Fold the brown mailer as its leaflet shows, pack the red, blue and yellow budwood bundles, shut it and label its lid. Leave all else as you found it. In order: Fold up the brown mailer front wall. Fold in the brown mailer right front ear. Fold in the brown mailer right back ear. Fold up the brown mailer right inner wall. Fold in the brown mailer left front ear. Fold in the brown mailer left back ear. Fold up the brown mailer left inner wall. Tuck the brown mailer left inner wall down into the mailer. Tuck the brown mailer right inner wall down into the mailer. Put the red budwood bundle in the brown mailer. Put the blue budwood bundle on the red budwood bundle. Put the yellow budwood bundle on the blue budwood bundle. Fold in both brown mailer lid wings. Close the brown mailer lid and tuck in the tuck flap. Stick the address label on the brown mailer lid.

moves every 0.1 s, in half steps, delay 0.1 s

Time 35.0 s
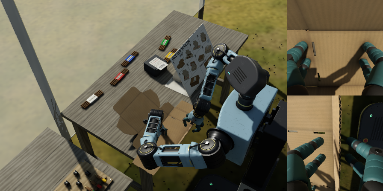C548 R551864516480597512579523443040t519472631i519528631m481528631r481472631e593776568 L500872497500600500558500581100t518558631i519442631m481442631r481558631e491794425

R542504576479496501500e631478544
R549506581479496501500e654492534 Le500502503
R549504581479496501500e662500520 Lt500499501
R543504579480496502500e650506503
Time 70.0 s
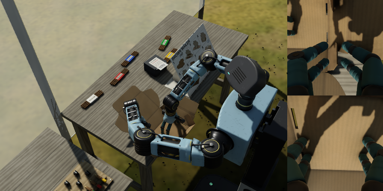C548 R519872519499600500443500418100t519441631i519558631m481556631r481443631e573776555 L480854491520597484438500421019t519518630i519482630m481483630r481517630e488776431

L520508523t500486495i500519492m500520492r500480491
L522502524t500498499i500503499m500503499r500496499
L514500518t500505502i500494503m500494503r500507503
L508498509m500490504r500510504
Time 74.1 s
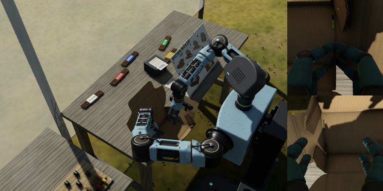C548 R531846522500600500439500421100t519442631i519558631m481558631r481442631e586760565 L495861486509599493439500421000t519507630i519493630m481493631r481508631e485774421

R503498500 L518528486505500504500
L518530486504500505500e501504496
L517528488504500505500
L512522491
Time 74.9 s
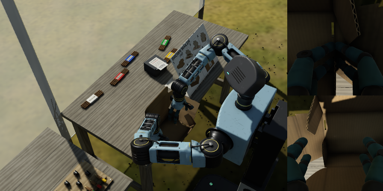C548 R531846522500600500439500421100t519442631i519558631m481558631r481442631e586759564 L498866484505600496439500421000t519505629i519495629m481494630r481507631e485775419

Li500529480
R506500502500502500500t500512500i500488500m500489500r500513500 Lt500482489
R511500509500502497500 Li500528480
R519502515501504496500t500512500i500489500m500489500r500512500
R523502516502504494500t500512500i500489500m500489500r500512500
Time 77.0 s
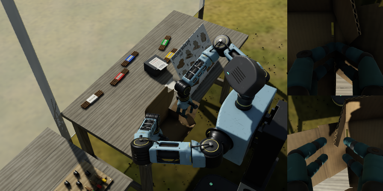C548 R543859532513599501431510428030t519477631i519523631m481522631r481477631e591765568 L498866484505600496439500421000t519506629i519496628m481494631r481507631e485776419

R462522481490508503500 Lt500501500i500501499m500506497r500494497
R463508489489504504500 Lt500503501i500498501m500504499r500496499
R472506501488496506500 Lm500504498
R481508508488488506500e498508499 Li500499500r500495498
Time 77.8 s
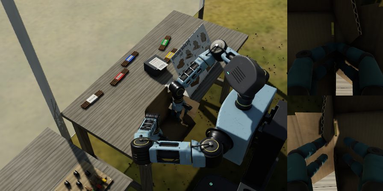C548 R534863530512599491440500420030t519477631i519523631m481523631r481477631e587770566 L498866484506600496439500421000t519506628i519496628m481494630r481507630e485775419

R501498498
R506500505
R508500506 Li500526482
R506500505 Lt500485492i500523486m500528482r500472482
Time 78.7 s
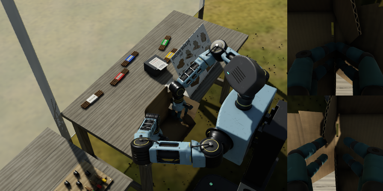C548 R535863531512599491441500420030t519477631i519523631m481523631r481477631e588770566 L498866484505600496439500421000t519508629i519494629m481493631r481508631e485775419

Lt500497499i500504498m500510496r500489496
Rt500505500i500495500r500505500 Lt500488494i500517490m500522488r500477488
Rt500505500i500495500m500494500r500505500 Lt500481489i500528481m500532478r500468478
Rt500505500i500495500m500494500r500505500 Lt500485491i500523485m500529481r500471481
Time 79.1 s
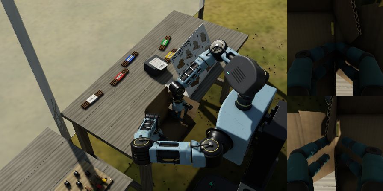C548 R535863531512599491441500420020t519482631i519518631m481518631r481482631e588770566 L498866484506600496439500421000t519506629i519495628m481493630r481507631e485775419

Rt500505500i500495500r500505500 Lt500492496i500513493m500521489r500479489
Rt500505500i500495500m500494500r500505500 Lt500498500i500504499m500511495r500489495
Rt500505500i500495500m500494500r500505500 Lt500504502i500496502m500504499r500496499
Rt500506500i500495500m500494500r500505500 Lr500496498
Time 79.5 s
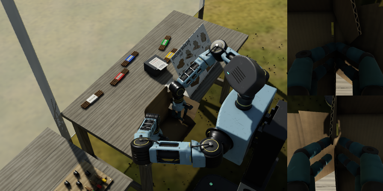C548 R535863531512599491441500420008t519488631i519512631m481511631r481488631e588770566 L498866484505600496439500421000t519508629i519495628m481493631r481507631e485775419

Rt500506500i500495500m500494500r500505500
Rt500506500i500495500r500505500 Lt500497498i500504497m500510495r500490495
Rt500501500i500495500m500499500r500505500 Lt500487493i500517490m500522487r500478487
Rt500503498i500495498m500494497r500505498 Lt500480488i500528481m500532478r500468478
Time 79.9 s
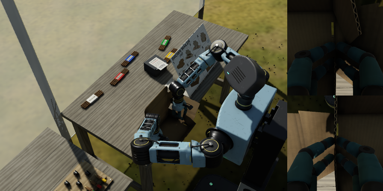C548 R535863531512599491441500420000t519493632i519509632m481507632r481491632e588770566 L498866484505600496439500421000t519508629i519494628m481493631r481508631e485775419

Rt500506496i500490495m500489494r500509495 Lt500482490i500526483r500468478
Rt500510495i500487493m500485492r500512493 Lt500482491
Li500525484
Ri500488494m500487494r500512494
Lt500482490i500526483
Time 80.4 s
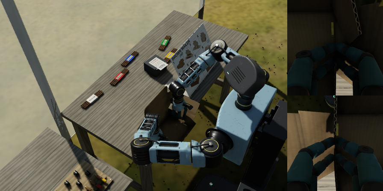C548 R535863531512599491441500420000t519493631i519508631m481506631r481492631e588770566 L498866484506600496439500421000t519508629i519495629m481493630r481508630e485775419

Lt500487493i500519489m500524485r500475485
Lt500494497i500510495m500515492r500484492
Lt500501500i500500501m500506497r500494497
Rt500508497i500489495m500488495r500511495 Lt500502501i500498500m500505498r500495498
Rt500507497m500489495 Lt500506501i500493501m500499499r500500499
Ri500490495r500510495 Lt500510502i500488502m500493500r500506500
Lt500510501i500488502m500491500r500508500
Rm500490495r500510496 Lt500506501m500491501r500508501
Rt500506497i500490495 Li500496501m500495501r500505501
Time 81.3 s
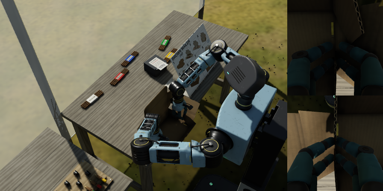C548 R535863531512599492441500420000t519493631i519508631m481506631r481492631e588770566 L498866484506600496439500421018t519518631i519483631m481486631r481514631e485776419

Rr500509496 L504492498
Rm500491496 L505480496t500499500i500501500
L505468496i500501500
L505462496
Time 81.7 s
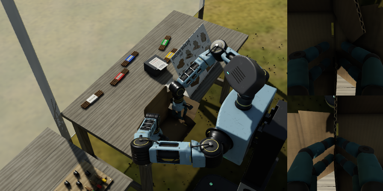C548 R535863531512599492441500420000t519493631i519508631m481506631r481492631e588770566 L498865484505600496439500421019t519518631i519482631m481483631r481516631e485774418

R500500497505500504500 L505462496i500501500
R495506496514498505500 L505460496t500499500i500501500
R491510495521498509500 L506460495
R489514494527500511500 L505460494
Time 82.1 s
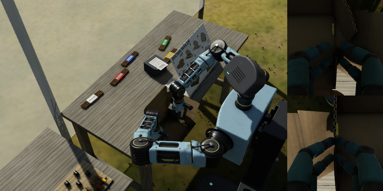C548 R535863531509599496441502419000t519493631i519508631m481506631r481492631e586769565 L499858483505600496439500421017t519517631i519483631m481483631r481516631e484771416

R489518494527500511500 L502462494504500498500
R489520494527500511500 L501462493508498496500
R492522497525500514500 L500466490514498495500
R495522496522500517500 L499468489516498495500
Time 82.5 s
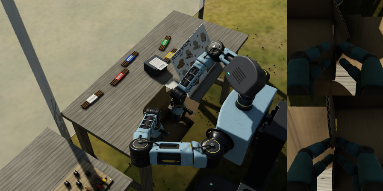C548 R532865530503599512441512420000t518493631i519507630m481506631r481491631e581769562 L499851482507600499439503421016t519516631i519484631m481483631r481516631e484769411

R500522497518500519500 L499474489516498495500
R503522500515500519500 L497476490516496495500
R504524501514500521500i500492497m500493498e500524497 L497478490516496495500
R504524501514500521500e504530501 L497478490518498494500
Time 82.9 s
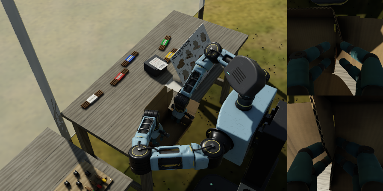C548 R531868530492597523439514422000t518493631i519507630m481505630r481491631e580770561 L499846480509599509441513421016t519516631i519484631m481483631r481516631e484768402

R506520499511500516500 L499482492514498495500e505494461
R506514499 Le503496480
R506510499502500504500
hold
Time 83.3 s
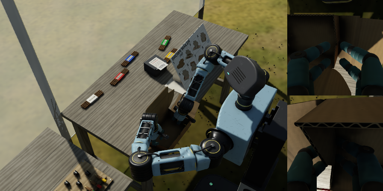C548 R531869530483594529438513423000t518493631i519508631m481505631r481491631e580772561 L498844479512598517442521421016t519516631i519484631m481483631r481516631e485767397

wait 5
Ri500491496m500493497r500510496 L503498500
hold
hold
L503500500
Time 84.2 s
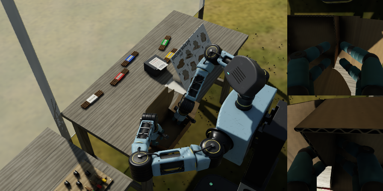C548 R531869530483594529438512423000t518493631i519508631m481505631r481491631e580772561 L499844479512598517442521421016t519516631i519484631m481483631r481516631e485767397

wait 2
L489490479512500491500t500512500i500488500m500489500r500512500
L475482458524500483500
L462478438531500476500m500490500
L460480431534500476500
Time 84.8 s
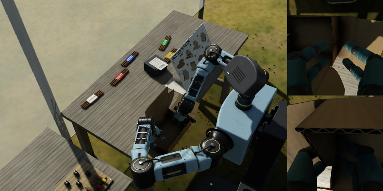C548 R531869530483594529438512423000t518493631i519508631m481505631r481491631e580772561 L494841472522593529445536425039t519528631i519473631m481473631r481527631e488768385

L457490426534498476500
L450502421534498476500
L444518413534500476500
L440532411533500477500
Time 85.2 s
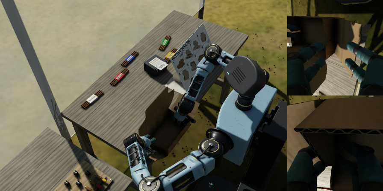C548 R531869530483594529438512423000t518493631i519508631m481505631r481491631e581772561 L485842458535581547453559434040t519528631i519472631m481472631r481528631e497771369

L449546419530500481500
L462554438529500482500
L481560462525500484500
L495562484521500486500
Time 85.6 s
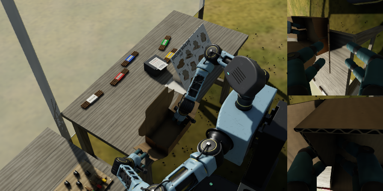C548 R531869530483594529438513423000t518493631i519508630m481505631r481491631e581772561 L479851449544567560461574446040t519528631i519472631m481472631r481528631e499774366

L507556501515500491500e481520528
L514546511509500495500e486520525
Rt501506498i499491496m499493497r499511495 L516534518e490518520
L522522524e491510515
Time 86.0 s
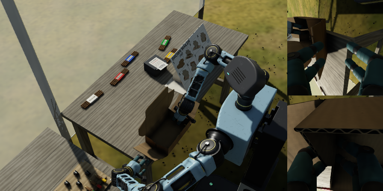C548 R531869530483594529438513423000t518493631i519508630m481505631r481491631e581772561 L481858450546562564464579450040t519528631i519472631m481472631r481528631e497778370

L525496532495500504500
L531468542489500507500
L538448549487500510500
L541442558483500512500
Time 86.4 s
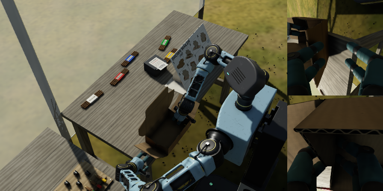C548 R531869530483594529438513423000t519493631i519507630m481505631r481491630e581773561 L485855456544566561461575446040t519528631i519472631m481472631r481528631e496776370

L546446564481500515500
L552452571478500516500
L559462581476500517500
L563472585474500518500
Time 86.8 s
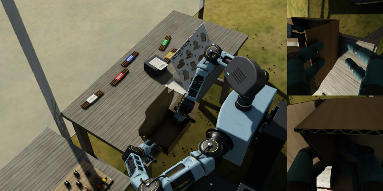C548 R531870530483594529438513423000t519493631i519507630m481505631r481491630e581773561 L495847470537579550454562436040t519528631i519472631m481472631r481528631e494772374

Ri499491496r499511495 L558488575472500519500e457476578
Ri499491496r499511495 L549502558472500519500e461472583
Ri499491496m499494498r499511496 L538514542474498520500e468476584
L532524530474498520500i500499501m500497500e475484582
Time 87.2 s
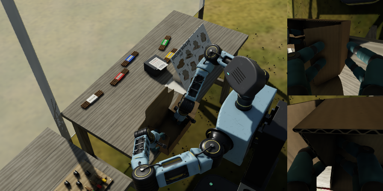C548 R531869530483594529438513423000t519493631i519507630m481505631r481491630e580773561 L503848479526589536447545428039t519528631i519473631m481474631r481528631e487768388

L526532522474498520500
L522536514474500518500i500498501m500497500
L517540508478500516500m500497500
L515542504483500512500m500499500
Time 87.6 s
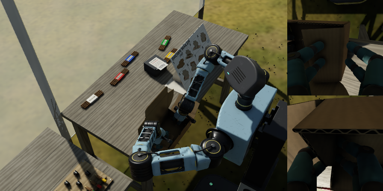C548 R531870530483594529438512423000t519493631i519507630m481506631r481491630e580772561 L506854481517596523444528422041t519528631i519471631m481471631r481528631e484767400

L512542501488500509500m500501500
L508544499491500505500m500501500
L508546496i500501500
L505546494
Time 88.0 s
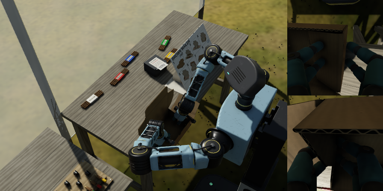C548 R531870530483594529438512423000t519493631i519507630m481506631r481491631e580772561 L507860481514597519443523421041t519528631i519471631m481472631r481528631e484769406

L501542488500500500500
L497536485503500500500
L492528478509500505500m500501501
L488522476513500510500i500502500
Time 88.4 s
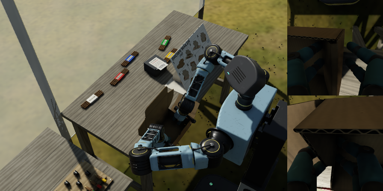C548 R532870530483594529438512423000t519493631i519507630m481506631r481491631e580772561 L506867479513597521443525422041t519528631i519471631m481471631r481528631e484773405

L492514481511500509500
Lm500502500
Li500503500
hold
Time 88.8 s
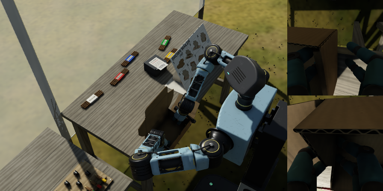C548 R532870530483594529438512423000t519493631i519507630m481506631r481491631e580772561 L505868477510596525442526423041t519528631i519471632m481471632r481528631e484773401

hold
Lt500495500i500501499r500494499
hold
Lr500495500
Lt500495500i500501500r500495500
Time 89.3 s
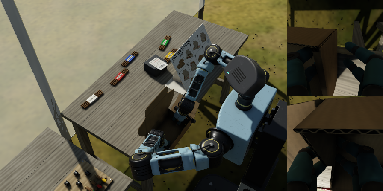C548 R532870530483594529438512423000t519493631i519507630m481506631r481491631e580772561 L505868477510596525442526423038t519524631i519470631m481471632r481524631e484773401

Lt500495500i500500501r500496500
Li500500501r500495500
Lt500495500i500501500r500495500
Lt500495500i500501499r500496500
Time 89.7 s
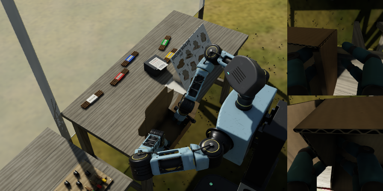C548 R532870530483594529438512423000t519493631i519507630m481506631r481491631e580772561 L505868477510596525442526423033t519519631i519469632m481471632r481519631e484773401

Lm500501499r500496500
Rt500507497i499492497m499494498 Lt500495500r500496500
Lt500495500r500496500
Li500501500m500501500r500496500
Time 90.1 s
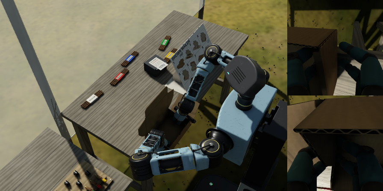C548 R532869530483594529438512423000t518493631i519507630m481506631r481491630e580772561 L505868477510596525442526423027t519512631i519469631m481470631r481514631e484773401

Lt500495500i500500501m500501500r500496500
Lt500495500i500500501m500501500r500496500
Lt500495500i500501500m500501500r500496500
Ri499492496m499493497r499511495 Lt500496500r500496500
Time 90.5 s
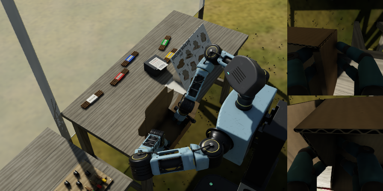C548 R532869530483594529438512423000t518493631i519507630m481506631r481492630e580772561 L505868477510596525442526423023t519507631i519468632m481470631r481510631e484773401

Lt500497500i500501499r500496500
Lt500501500m500501500r500496500
R503508500 Lt500496498i500508499m500508499r500494498
Lt500488494i500522495m500521495r500484491
Lt500481489i500533489m500532488r500475483
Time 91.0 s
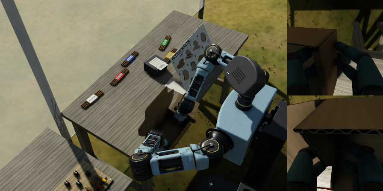C548 R531870530483594529438513423000t518493631i519507630m481506631r481492630e580772561 L505868477510596525442526423015t519504630i519473631m481474631r481505630e484774401

Lt500481489i500529489m500529488r500474482
Lt500485490i500519492m500520491r500478484
Lm500520492r500479485
Lt500486491i500519492r500479486
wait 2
Rt500504499i499496499m499496499r499505498
Rt500499500i500500501m500501500r500500501
Rt500498500i500502500m500502500r500498500
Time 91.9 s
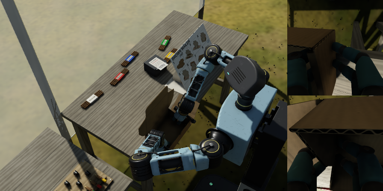C548 R531870530483594529438513423000t518492631i519507630m481506631r481491631e580772561 L505868477510596525442526423004t519500628i519480629m481481629r481501628e484773401

Rt500496500i500505500m500504500r500496500
Rt500490500i500513501m500512500r500490500
Rt500484499i500521502m500516500r500484500
Rt500483499i500524502m500513500r500488500
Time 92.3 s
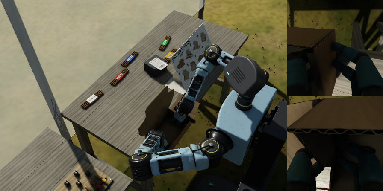C548 R531870530483594529438513423004t518488631i519508628m481513631r481485631e580773561 L505868477510596525442526423004t519500628i519480629m481480629r481500628e484773401

Rt500483500i500525503
Rt500486501i500524502
Ri500522503r500501500
R504494501t500497501i500508503m500498500
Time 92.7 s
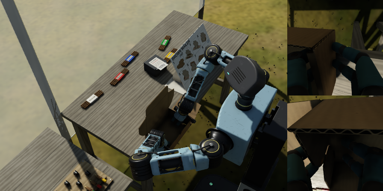C548 R532870530483594529438513423033t518472630i519521628m481523631r481475631e581772561 L505868477510596525442526423004t519500628i519480629m481480629r481500628e484773401

R506470499t500505500i500498501m500493498r500507498
R507444498498500499500t500509499i500490500m500489497r500510497 Lt500487492i500520492m500521491r500480487
R508422499494500498500t500507499i500490499m500493498r500508498
R510416500485498496500t500505500i500492499m500495499r500506499
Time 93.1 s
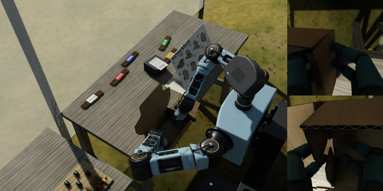C548 R532864530484595528438512422028t518476630i519520629m481516629r481482629e583768563 L505868477510596525442526423004t519500628i519480629m481480629r481501628e484773401

R509418505474494495500t500505500i500495499m500498499r500504499
R496428499466494494500t500503500i500498500m500501500r500501500
R474440482462492496500t500498501i500508502m500509502r500492502
R448456459466494499500
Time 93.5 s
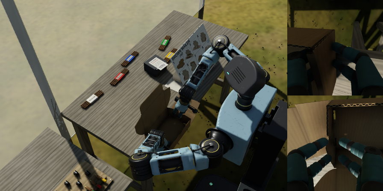C548 R533850529486598513441502420018t518480630i519514629m481514629r481486629e592762568 L505868477510596525442526423004t519500628i519480629m481480629r481500628e484773401

R427472441473496499500m500508502e456502476 L501500498
R415486426479498501500r500496501e433510463 Le498492506
R411492423483498502500e424518454
R415496421486498505500e428522449 Le499492507
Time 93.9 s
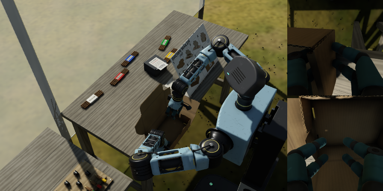C548 R518845517486599495443488419030t518477631i519523631m481523631r481477631e583763563 L505868477510596525442526423004t519500628i519480629m481480629r481500628e484773402

R422504427489500504500e432524447
R430512430492500504500e436526442
R436516432
R439520435
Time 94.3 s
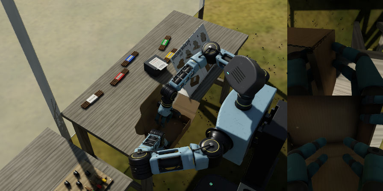C548 R504847505485598490443483420030t518477631i519523631m481523631r481477631e571767553 L505868477510596525442526423004t519500628i519480629m481480629r481500628e484773402

R442522437
R454518449
R475512468 Lt500488493i500521491m500522490r500481487
hold
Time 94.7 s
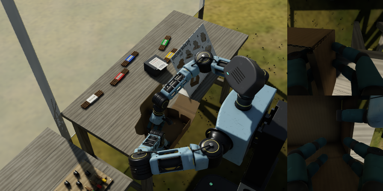C548 R495850496485598489443483420030t518477631i519523631m481523631r481477631e563771543 L505868477510596525442526423004t519500628i519480629m481480629r481500628e484773402

hold
hold
hold
hold
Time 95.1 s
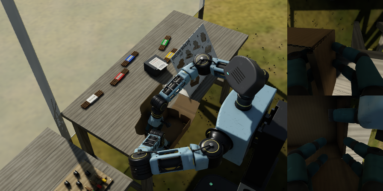C548 R495851495484598490443482420030t518477631i519523631m481523631r481477631e563772543 L505868477510596525442526423004t519500628i519480629m481480629r481500628e484773402

hold
R503498502
R505498504
hold
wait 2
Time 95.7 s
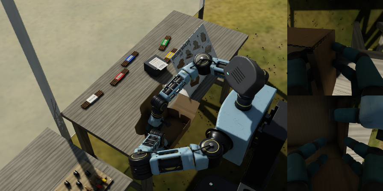C548 R495850496484598490443482420030t518477631i519523631m481523631r481477631e563772543 L505868477510596525442526423004t519500628i519480629m481480629r481501628e484773402

R504508501500498500500
R506516499
R506520499500498500500 L503500500
R506518499
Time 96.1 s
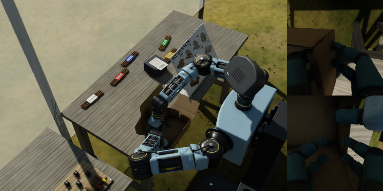C548 R496853496485598490444483419030t518477631i519523631m481523631r481477631e563773543 L505869477510596525442526423004t519500628i519480629m481480629r481500628e484773402

R504516498 L503504500
R504514498 L503506500
R503514500 L502508501
R503518502 L502508501
